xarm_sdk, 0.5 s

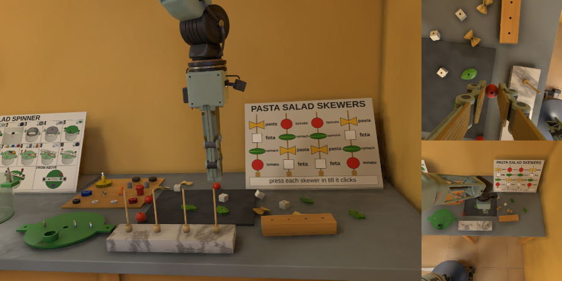R 752 262 153, 2 1 -100, -55 -84 -2, 25. Base. Camera 405 -496 404, 40 89 -21, 90 -42 -6
arm.set_servo_cartesian([751.6, 261.5, 153.1, -178.9, -0.3, -33.2])
arm.set_gripper_position(119)
base.move(0.0, 0.0, 0.0)

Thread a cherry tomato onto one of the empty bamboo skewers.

arm.set_servo_cartesian([712.4, 187.0, 175.8, -180.1, -0.1, -33.2])
arm.set_gripper_position(0)
base.move(-0.1, 0.1, 0.0)
